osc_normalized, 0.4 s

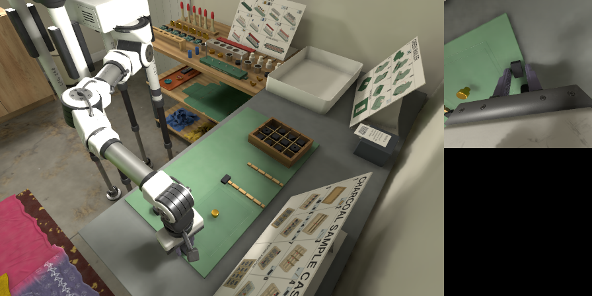R 755 -376 828, 0 0 -100, -26 -97 0, 31. Base. Camera 995 -563 1526, -38 58 -72, 82 56 2

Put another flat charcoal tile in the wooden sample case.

[0.000, 0.000, -0.002, 0.000, 0.000, 0.000, 0.67, 0.000, 0.000, 0.000]
